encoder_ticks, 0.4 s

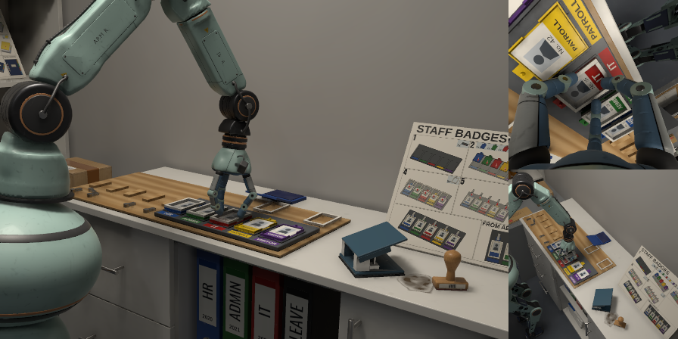R joints 23 30 114 -1 38 -136, 357 -176 52, -17 0 -99, -41 91 7, 44, tips 0 -35 147, 18 11 144, -26 21 146. Torso joints 281. Base. Camera -708 -1054 477, 78 58 -23, 60 -80 2
2305,2392,3340,2032,2482,500,44,0,-35,147,18,11,144,-26,21,146,281,0,0,2048

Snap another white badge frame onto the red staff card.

2305,2394,3340,2032,2480,500,49,0,-36,146,30,17,146,-29,19,146,281,0,0,2048
